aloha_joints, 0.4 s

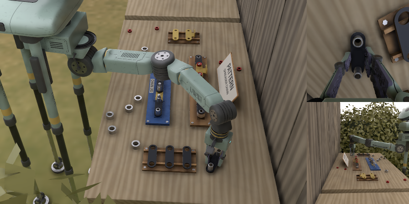R joints 0 99 90 51 83 96 56, 829 -300 24, 0 0 -100, -95 32 0, 31. Torso joints 617. Base. Camera 792 -1194 1125, -16 71 -68, 98 21 -1
[0.008, 1.724, 1.567, 0.897, 1.452, 1.668, 0.981, 0.26, 0.617, 0.000, 0.000, 0.000]

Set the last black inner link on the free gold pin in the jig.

[-0.121, 1.814, 1.503, 1.060, 1.389, 1.744, 0.904, 0.15, 0.618, 0.000, 0.000, 0.000]
